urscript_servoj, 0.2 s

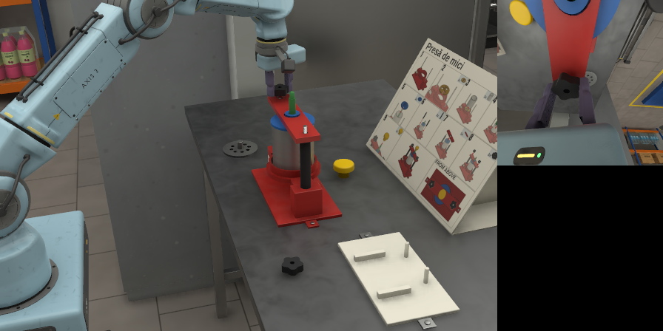R joints -31 50 0 58 -25 86 -104, 622 338 210, 0 1 -100, -94 -34 0, 36. Torso joints 529. Base. Camera 309 -951 736, 17 87 -47, 97 -22 -5
servoj([-0.5377, 0.8740, 0.0067, 1.0047, -0.4349, 1.5023, -1.8123])
rq_move(127)
set_torso([0.529])
set_base([0.000, 0.000, 0.0000])

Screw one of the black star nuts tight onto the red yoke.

servoj([-0.6104, 0.8960, -0.1335, 0.9737, -0.3313, 1.5276, -1.3882])
rq_move(161)
